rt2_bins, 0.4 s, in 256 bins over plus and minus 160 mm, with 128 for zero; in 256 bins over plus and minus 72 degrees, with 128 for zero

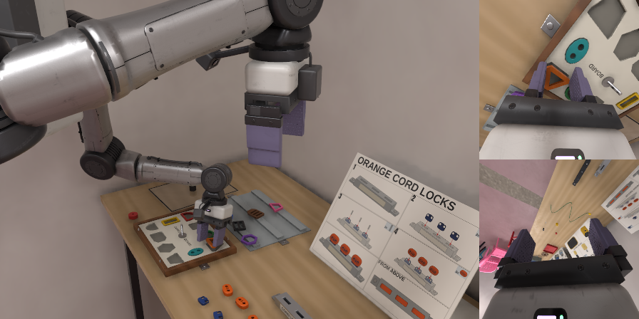R 599 -109 558, 0 0 -100, 0 100 0, 94. L 266 360 45, -4 -27 -96, -99 17 -1, 42. Base. Camera 757 -636 778, -34 85 -41, 93 36 -2

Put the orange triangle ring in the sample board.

0 128 128 128 128 128 128 0 128 128 127 128 128 128 152 128 128 128
